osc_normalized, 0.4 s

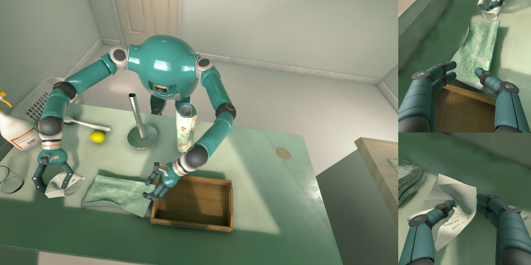R 790 -280 781, 74 13 -66, 35 -91 22, 41, tips 0 -29 146, 12 29 147, -12 29 147. L 771 85 838, 34 -68 -65, -94 -28 -20, 34, tips 0 28 146, 12 -23 147, -12 -23 147. Camera 990 231 1511, -60 2 -80, -10 99 10

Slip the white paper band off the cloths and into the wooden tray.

[-0.013, 0.004, -0.010, 0.000, 0.000, 0.000, 0.61, 0.000, 0.045, 0.000, 0.000, -0.035, 0.000, 0.000, -0.036, 0.000, -0.061, 0.158, 0.062, -0.145, 0.256, 0.113, 0.51, 0.000, 0.000, 0.000, 0.000, 0.000, 0.000, 0.000, 0.000, 0.000]
